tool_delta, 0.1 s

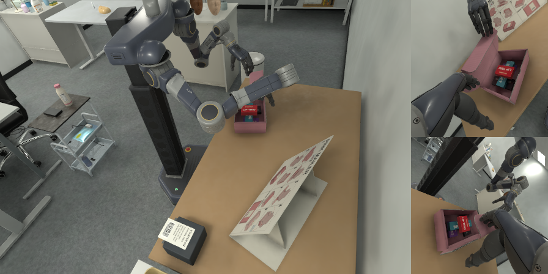R 167 690 864, 14 96 24, -60 -12 79, 95, tips 15 -7 124, 20 102 125, 4 104 125, -13 100 122, -27 98 106. L 91 721 1151, 4 100 -3, -73 5 69, 91, tips 15 7 125, 21 -100 125, 4 -100 125, -12 -100 121, -28 -100 105. Base. Camera 1694, -10 72 69, 99 13 0

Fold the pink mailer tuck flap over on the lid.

R505497509485497504497t500500500i501496501m500496500r500500500l500502499 L495494477501502519499t500499500i500501500r500500500l500500500 B500500500
